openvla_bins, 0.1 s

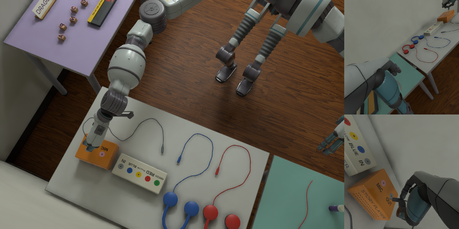R -369 110 1242, -58 21 79, -24 88 -41, 0, tips 25 43 133, 29 68 136, 9 56 78. L 649 84 1142, 0 33 94, 61 -75 26, 119, tips 21 13 152, 30 -130 154, 6 -130 154. Base. Camera 2106, 0 -33 -94

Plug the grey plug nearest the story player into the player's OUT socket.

126 131 126 129 113 117 0 128 128 128 128 128 128 128 128 128 128 128 128 128 128 128 255 128 128 128 128 128 128 128 128 128 128 128 128
